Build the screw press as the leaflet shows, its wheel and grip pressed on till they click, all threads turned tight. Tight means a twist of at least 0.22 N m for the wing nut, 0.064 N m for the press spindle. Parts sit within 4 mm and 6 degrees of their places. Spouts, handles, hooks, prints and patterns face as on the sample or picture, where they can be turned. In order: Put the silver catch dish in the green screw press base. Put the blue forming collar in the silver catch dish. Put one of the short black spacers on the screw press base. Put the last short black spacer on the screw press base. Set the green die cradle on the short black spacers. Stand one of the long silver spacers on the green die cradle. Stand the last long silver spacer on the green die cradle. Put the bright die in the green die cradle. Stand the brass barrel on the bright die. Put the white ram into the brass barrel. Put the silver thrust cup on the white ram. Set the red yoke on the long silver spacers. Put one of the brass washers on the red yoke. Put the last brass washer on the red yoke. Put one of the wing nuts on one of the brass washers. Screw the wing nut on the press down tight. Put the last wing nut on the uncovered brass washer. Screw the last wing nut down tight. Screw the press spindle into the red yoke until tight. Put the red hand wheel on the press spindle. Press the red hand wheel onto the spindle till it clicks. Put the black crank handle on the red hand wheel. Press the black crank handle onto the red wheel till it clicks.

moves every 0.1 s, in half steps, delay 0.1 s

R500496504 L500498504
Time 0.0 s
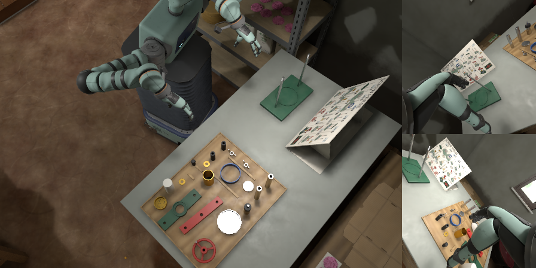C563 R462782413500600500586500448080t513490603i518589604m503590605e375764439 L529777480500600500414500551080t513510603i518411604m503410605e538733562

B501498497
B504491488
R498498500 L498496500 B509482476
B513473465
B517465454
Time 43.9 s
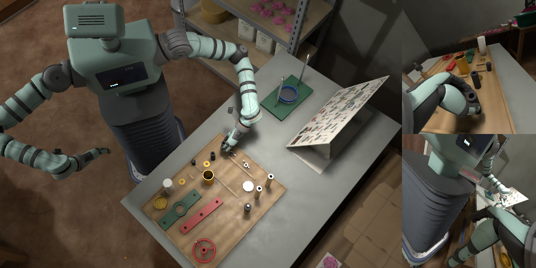C563 R373818383492596526586493551080t513490603i518589604m503590605e293761386 L504848408455588513527500596019t513477605i518445606m504444606e522800495

Lt499500500i500501500m500506500
Lt500497499i500504499m500501499
Lt500491498i500507498m500502499
Lt501485496i499510497m500503498
L498496502t501484495i499510496m500504498
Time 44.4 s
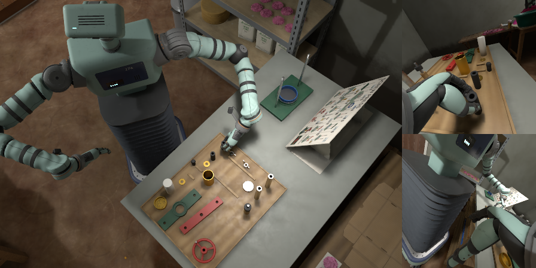C563 R373818383492596526586493551080t513490603i518589604m503590605e293761386 L504848408455588513527500596015t513476605i518448606m504448606e522800495

L498490502i499511496m500505498
L500482502t502485495
L500464502t502485495
L504446504500498500500t502484495e513476507
L521428516500488500500i499512496e514460527
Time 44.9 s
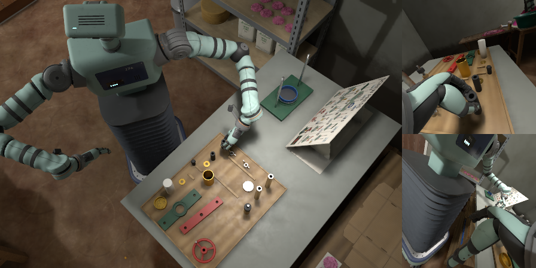C563 R373818383492596526586493551080t513490603i518589604m503590605e293761386 L505841408455588512527500596014t512475604i518448606m503448605e524796497

L540416530500476500500e512444547
L551414541500470500500
L558418545500468502500
L564422546500466502500
L566424548500466500500
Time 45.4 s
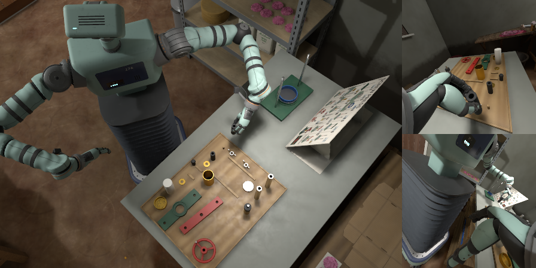C563 R373818383492596526586493551080t513490603i518589604m503590605e293761386 L517821417453588501503500600014t512475604i517448606m503448605e525783509

L568426550500466500500
L570430550500466500500
L572432552502466500500
L572434554502466500500
L574436555500466500500
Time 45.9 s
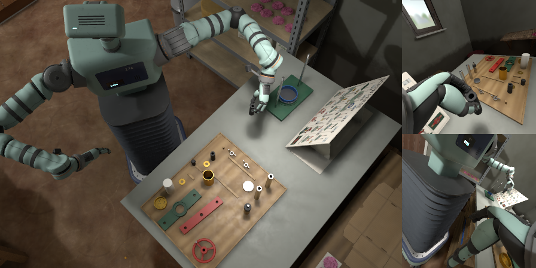C563 R373818383492596526586493551080t513490603i518589604m503590605e293761386 L538801431455588485468500595014t512475604i517448606m503448605e519772524

L574436555500466500500
L576438555500464500500
L575440557500464500500
L575442559500464498500e493494509
L575446563500466498500e495500506
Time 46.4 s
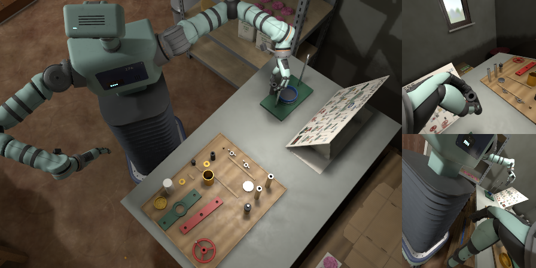C563 R373818383492596526586493551080t513490603i518589604m503590605e293761386 L557786443461588472442500581014t512475604i517448606m503448605e516766529

L576454569500464500500e495494506
L576458571500464500500e500498500
L574466575500464498500e500502500
L571472580502464498500e498498502
L567486588502464500500e498496504
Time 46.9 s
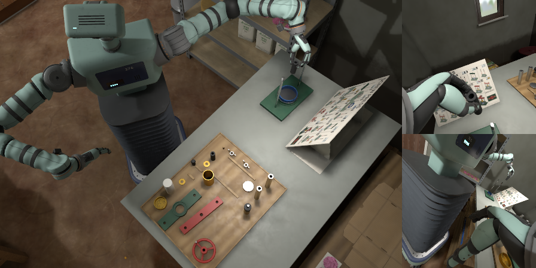C563 R373818383492596526586493551080t513490603i518589604m503590605e293761386 L580774464474588461417500555014t512475604i517448606m503448605e515765530

L562496590500464500500e493498507
L558506591500464498500e491498511
L553520587502466498500
L542528570500472498500
L530534551500476500500
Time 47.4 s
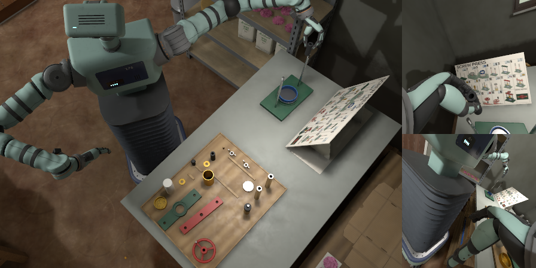C563 R373818383492596525586493551080t513490603i518589604m503590605e293761386 L595777484486588455405500530014t512475604i517448606m503448605e514765531

L515528531502482500500
L505518514502490498500
L499508506500496498500
hold
hold
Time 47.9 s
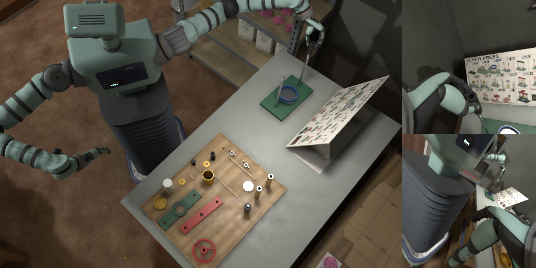C563 R373818383492596526586493551080t513490603i518589604m503590605e293761386 L598783489491588454402500519014t512475604i517448606m503448605e513769533

L498496502
Lt503483495m500505498
hold
L496496502
hold
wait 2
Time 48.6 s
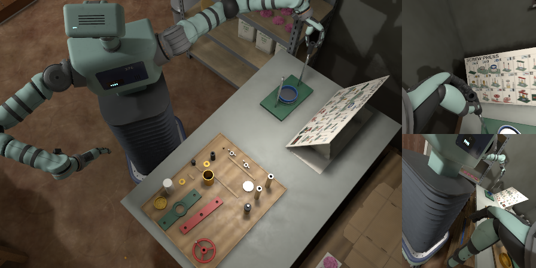C563 R373818383492596526586493551080t513490603i518589604m503590605e293761386 L598783490491588454402500519014t513475605i517447606m503448605e512769533

L498498502
L500502502
L500502500
L498500500
L498502502
L498504502
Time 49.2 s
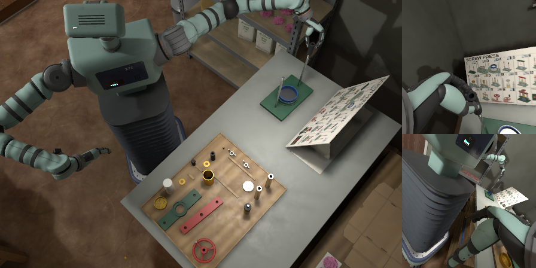C563 R373818383492596526586493551080t513490603i518589604m503590605e293761386 L599785489491588454402500519014t513475605i517447606m503448605e512769532

L498506502
L498506502
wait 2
L496496502
hold
L498498502t501484495
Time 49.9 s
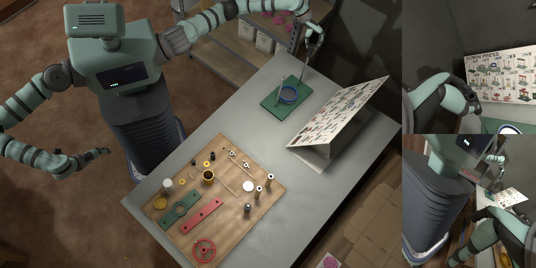C563 R373818383492596526586493551080t513490603i518589604m503590605e293761386 L599787489491588454402500519014t513475605i517447606m503448605e512771533

L498506502
L496518502
L498530502
L498534502
L498522502
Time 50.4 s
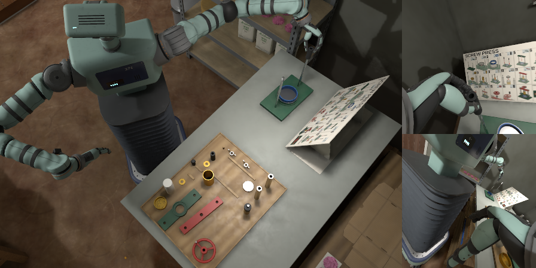C563 R373818383492596526586493551080t513490603i518589604m503590605e293761386 L599792489491588454402500520014t513475605i517447606m503448605e512773532

hold
hold
hold
hold
L498508502
L498524502
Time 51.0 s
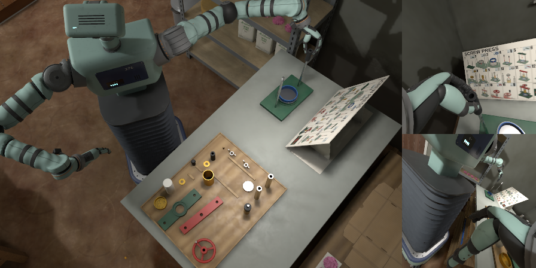C563 R373818383492596526586493551080t513490603i518589604m503590605e293761386 L599796489491588454402500519014t513475605i517447606m503448605e511776532

L498546502
L498562502
L498570502
L498574502
L498574502
